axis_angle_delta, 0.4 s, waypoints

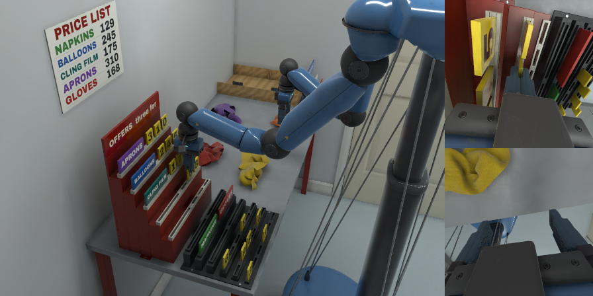R 371 -342 212, 0 0 -100, 0 -100 0, 94. L 601 141 203, 0 0 -100, -100 0 0, 5. Base. Camera 66 1286 1097, 28 -79 -54, -94 -34 1

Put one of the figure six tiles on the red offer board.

right position: 0.0 0.0 0.0
left position: 0.0 0.0 0.0; rotation: 0.59 -0.64 0.50 0.6; gripper: 1.8
base: 0.0 0.0 0.0
